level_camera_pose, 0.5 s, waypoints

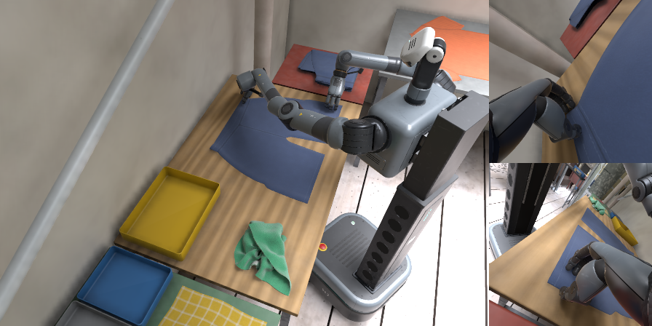R 437 1217 1443, -1 100 -1, -39 -1 -92, 34, tips 17 22 123, 26 72 125, 6 72 124, -15 71 121. L 4 1216 1496, -23 97 11, -32 4 -95, 35, tips 16 -20 124, 26 -72 125, 6 -71 124, -15 -71 121. Base. Camera 1234, 0 75 66, 100 0 0
R609804611499600499461499408034t500500500i500500500m500500500r500500500 L501804624477597511468504405035t500500500i500500500m500500500r500500500 B500500500

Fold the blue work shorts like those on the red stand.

R609805610499600500461499408020t500506500i500491500m500491500r500489500 L500805623477597511468504405019t500493500i499509500m500508500r500510500
